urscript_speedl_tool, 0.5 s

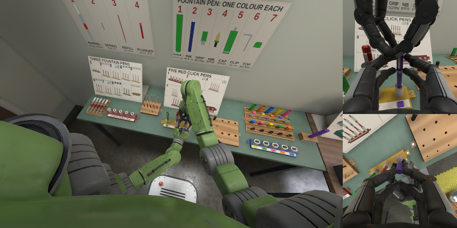R 89 693 398, 0 100 0, 75 0 -66, 8, tips 18 -13 147, 18 12 146, -18 5 145, -18 -6 145. L 100 738 407, 36 2 93, 93 0 -36, 16, tips 19 16 146, 18 -16 147, -18 -17 147, -18 15 146. Base. Camera 839, 0 86 52, 100 0 0

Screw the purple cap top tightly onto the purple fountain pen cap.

speedl(in_tool([0.002, 0.009, 0.002, 0.00, 0.00, -0.56]), a=5) # right
rq_move(255) # right
set_thumb([0.000, -0.009, 0.005]) # right
set_index([0.002, 0.011, 0.006]) # right
set_middle([0.000, 0.011, 0.008]) # right
set_ring([0.000, -0.011, 0.008]) # right
speedl(in_tool([0.000, 0.000, 0.000, 0.00, 0.00, 0.00]), a=5) # left
rq_move(203) # left
set_thumb([0.000, 0.008, 0.000]) # left
set_index([0.000, -0.007, 0.000]) # left
set_middle([0.000, -0.005, 0.000]) # left
set_ring([0.000, 0.010, 0.002]) # left
set_base([0.000, 0.000, 0.000])
